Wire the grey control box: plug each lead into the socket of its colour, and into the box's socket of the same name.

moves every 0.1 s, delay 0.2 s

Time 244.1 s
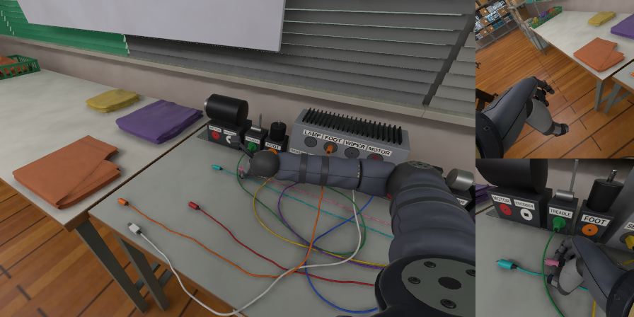C538 R505627393455586526549500587002t518534606i519557608m506543571r490540563l479539557e589579329 L369554262516597520578501437051t515498624i515408625m506457574r490460566l479461559e374552169 E469538

Rt502515492i503485491m500500497r500500497l500500498
R501500500t502519489i504482488m500500497r500501497l500500498
R503496498499502502500t503521487i505480486m500500497l500500498
R506491496498505505500t503523486i505478485l500501498
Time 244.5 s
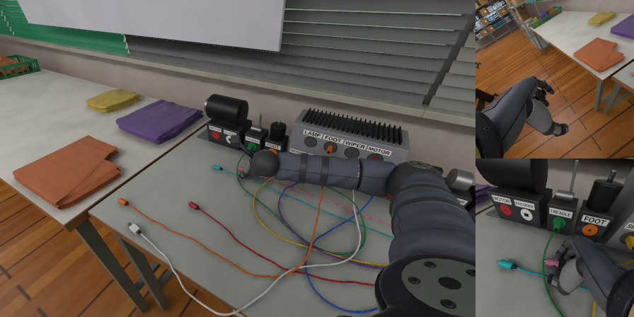C538 R505627393455586526549500587002t517534606i518557608m507544567r490540560l479540554e589579329 L369554262516597520578501437051t515498624i515408625m506457574r490460566l479461559e374552169 E469538

R508488493498508509500t502519489i504481488m500501498r499501498
R509487491497511512500t502515492i503485491m500501498l500501498
R510487490496513513500t501511495i502489494m500501498
R511487490495513513500m500501499r500501499l500501499
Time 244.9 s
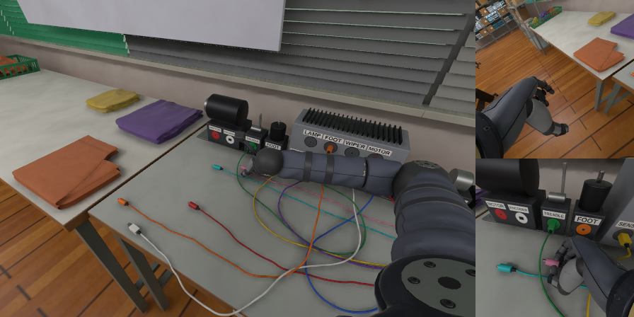C538 R507624391451583527555506583002t517534606i518557608m507544564r490541557l479541552e592577327 L369553262516597520578501437051t515498624i515408625m506457574r490460566l479461559e374552169 E469538

R512488488495512513500r500502499
R513487487496513514500
R513487487496513514500
R513487487496512513500
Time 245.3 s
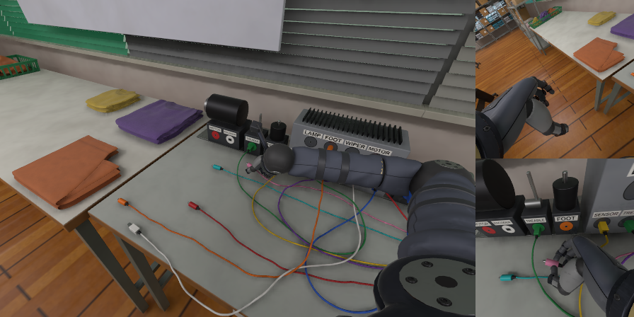C538 R512618387441574532567523570003t517534607i518557609m507545562r490542555l478542550e598574324 L369554262516597520578501437051t515498624i515408625m506457574r490460566l479461559e374552169 E469538

R513488487496512513500
R513488486496513513500
R514488486496513513500
R515488487495512514500
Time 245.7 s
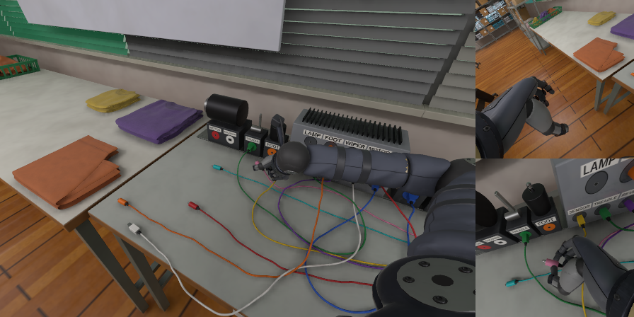C538 R517612381434563541573541555003t517534607i518557609m507545562r490543555l478542550e604569319 L369553262516597520578501437051t515498624i515408625m506457574r490460566l479461559e374552169 E469538

R515488488495512514500
R515488489496512513500
R515489490496513513500
R516490491496513513500
